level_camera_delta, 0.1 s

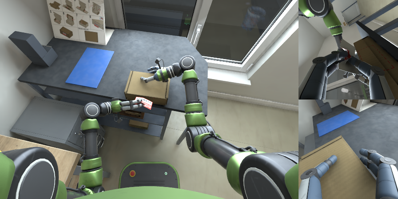R -14 632 526, -71 56 43, 58 13 80, 55, tips 0 -37 146, 12 35 146, -12 36 147. L -47 624 340, 99 -4 15, -6 82 58, 0, tips 0 8 140, 12 -10 143, -12 -10 143. Base. Head 0 60. Camera 1541, 0 87 50, 100 0 0

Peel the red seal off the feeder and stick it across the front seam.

R500506500500500498485t500505500i500500500m500494499 L501528513486497497499t500500501i500501501m500501501 E499500
